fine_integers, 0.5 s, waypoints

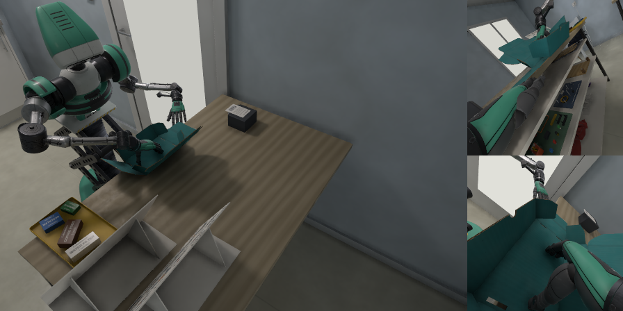R 515 -54 835, 2 3 -100, 1 100 3, 96, tips 15 -10 123, 21 106 124, 4 106 125, -13 107 121, -28 105 102. L 374 293 747, 28 -31 -91, -61 67 -42, 29, tips 55 -104 74, 27 -143 97, 4 -154 101, -17 -145 97, -40 -123 85. Base. Camera 1517 -764 1931, -42 59 -69, 82 57 -1
51519,-5368,83536,179,31236,405,9600,1521,-1000,12250,2119,10613,12402,375,10639,12542,-1257,10723,12136,-2811,10460,10193,37420,29308,74690,-10578,27349,-6038,2943,5500,-10404,7435,2682,-14321,9695,426,-15374,10139,-1736,-14506,9739,-4020,-12291,8513,0,0,0

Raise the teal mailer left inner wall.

51472,-5440,82407,209,31371,-43,9600,1531,-766,12303,2125,10632,12436,173,10655,12677,-1212,10637,12112,-2806,10493,10251,42146,29294,80622,-8580,28437,-6093,2984,5526,-10392,7440,2750,-14277,9729,419,-15374,10139,-1736,-14480,9765,-4028,-12298,8504,-4,-6,-3
